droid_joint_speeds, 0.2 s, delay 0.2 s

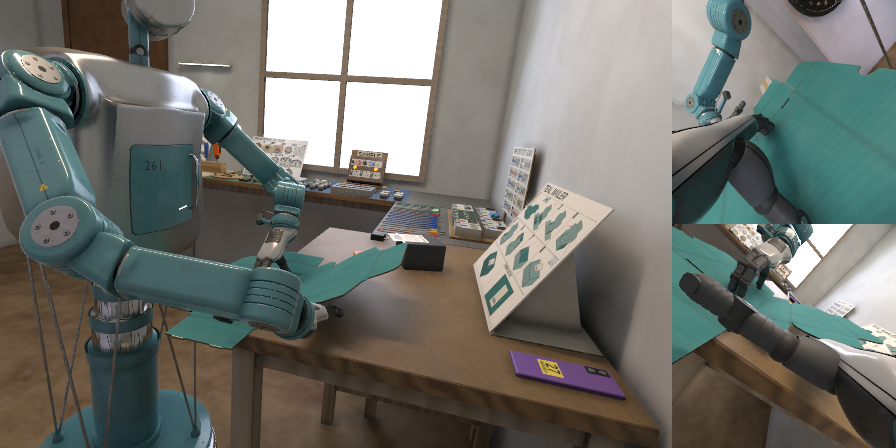R joints 51 24 -33 54 88 -73 -81, 565 -172 772, 4 23 -97, 15 96 23, 96, tips 122 1 32, 27 144 97, 5 153 102. L joints 51 28 -67 106 56 -59 -27, 419 3 797, 18 -1 -98, -1 100 -1, 96, tips 15 37 106, 22 -130 107, 4 -131 108. Torso joints 276. Base. Camera 743 -734 1152, -25 94 -23, 96 28 8

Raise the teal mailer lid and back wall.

[0.10, 0.13, 0.01, 0.39, 0.13, -0.44, 0.05, 0.00, 0.000, 0.000, 0.000, 0.000, 0.020, -0.031, 0.000, 0.000, 0.000, -0.04, 0.02, -0.02, 0.09, -0.20, 0.04, 0.05, 0.00, 0.000, 0.000, 0.000, 0.000, 0.000, 0.000, 0.000, 0.000, 0.000, 0.000, 0.000, 0.000, 0.00]
